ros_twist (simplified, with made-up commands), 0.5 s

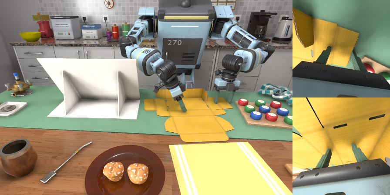R 586 -35 18, -5 43 -90, -99 -12 0, 64. L 516 185 14, 2 -4 -100, -12 99 -4, 63. Base. Camera 1360 -163 442, -89 -6 -44, -7 100 0

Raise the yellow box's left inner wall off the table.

right_twist: {linear: {x: 0.000, y: 0.000, z: 0.000}, angular: {x: 0.00, y: 0.00, z: 0.00}}
right_gripper: {position: 0.064}
left_twist: {linear: {x: 0.001, y: -0.011, z: 0.042}, angular: {x: -0.01, y: 0.00, z: -0.01}}
left_gripper: {position: 0.062}
cmd_vel: {linear: {x: 0.000, y: 0.000}, angular: {z: 0.000}}
